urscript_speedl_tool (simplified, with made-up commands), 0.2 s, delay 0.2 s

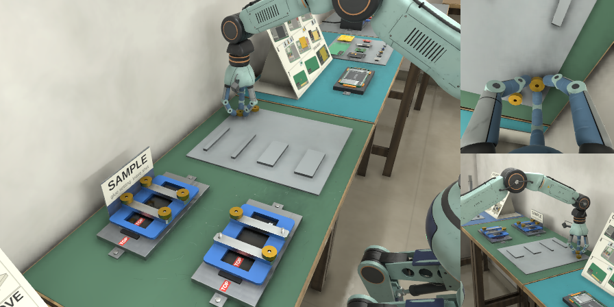R 18 531 1029, 0 100 0, -78 0 63, 24, tips 0 -21 147, 17 10 147, -17 10 147. Base. Camera 554, -1 56 83, 100 2 0

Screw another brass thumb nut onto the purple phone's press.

speedl(in_tool([0.000, -0.005, -0.014, 0.00, 0.00, 0.00]), a=5)
rq_move(244)
set_thumb([0.000, 0.009, -0.004])
set_index([-0.011, -0.001, -0.001])
set_middle([0.008, -0.003, -0.008])
set_base([0.000, 0.000, 0.00])
